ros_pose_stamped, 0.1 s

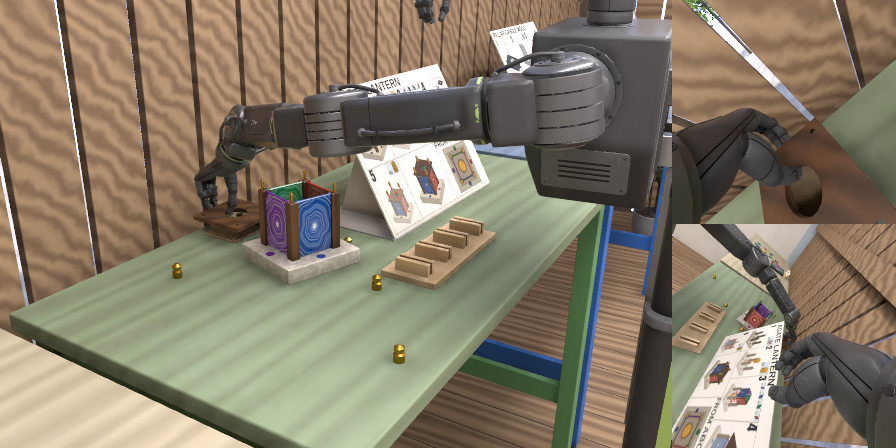R 423 -320 383, 0 0 -100, 45 89 0, 21, tips 12 23 104, 20 56 105, 6 56 105, -8 33 55, -18 33 50. L 722 42 42, 0 0 -100, -99 14 0, 31, tips 13 -17 104, 20 -61 105, 5 -61 105, -8 -34 52, -17 -33 47. Base. Camera -65 1072 502, 43 -83 -36, -89 -46 -1
right_pose: {position: {x: 0.4231, y: -0.3197, z: 0.3828}, orientation: {x: -0.233, y: -0.973, z: 0.000, w: 0.000}}
right_gripper: {position: 0.0207}
right_thumb: {thumb_x: 0.0124, thumb_y: 0.0226, thumb_z: 0.1044}
right_index: {index_x: 0.0201, index_y: 0.0557, index_z: 0.1055}
right_middle: {middle_x: 0.0058, middle_y: 0.0561, middle_z: 0.1052}
right_ring: {ring_x: -0.0080, ring_y: 0.0333, ring_z: 0.0552}
right_little: {little_x: -0.0181, little_y: 0.0329, little_z: 0.0504}
left_pose: {position: {x: 0.7222, y: 0.0424, z: 0.0418}, orientation: {x: -0.656, y: 0.755, z: -0.001, w: 0.000}}
left_gripper: {position: 0.0313}
left_thumb: {thumb_x: 0.0126, thumb_y: -0.0169, thumb_z: 0.1044}
left_index: {index_x: 0.0199, index_y: -0.0606, index_z: 0.1053}
left_middle: {middle_x: 0.0050, middle_y: -0.0610, middle_z: 0.1049}
left_ring: {ring_x: -0.0080, ring_y: -0.0337, ring_z: 0.0522}
left_little: {little_x: -0.0172, little_y: -0.0328, little_z: 0.0472}
base: {forward: 0.0000, left: 0.0000, turn_left: 0.000}

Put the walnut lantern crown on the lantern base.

right_pose: {position: {x: 0.4227, y: -0.3196, z: 0.3829}, orientation: {x: -0.233, y: -0.973, z: 0.000, w: -0.001}}
right_gripper: {position: 0.0208}
right_thumb: {thumb_x: 0.0122, thumb_y: 0.0225, thumb_z: 0.1044}
right_ring: {ring_x: -0.0081, ring_y: 0.0333, ring_z: 0.0553}
right_little: {little_x: -0.0179, little_y: 0.0328, little_z: 0.0509}
left_pose: {position: {x: 0.7213, y: 0.0422, z: 0.0838}, orientation: {x: -0.646, y: 0.763, z: 0.000, w: 0.000}}
left_gripper: {position: 0.0168}
left_thumb: {thumb_x: 0.0134, thumb_y: -0.0305, thumb_z: 0.1015}
left_index: {index_x: 0.0191, index_y: -0.0528, index_z: 0.1036}
left_middle: {middle_x: 0.0047, middle_y: -0.0548, middle_z: 0.1031}
left_ring: {ring_x: -0.0080, ring_y: -0.0337, ring_z: 0.0506}
left_little: {little_x: -0.0172, little_y: -0.0326, little_z: 0.0458}
base: {forward: 0.0001, left: -0.0001, turn_left: 0.000}
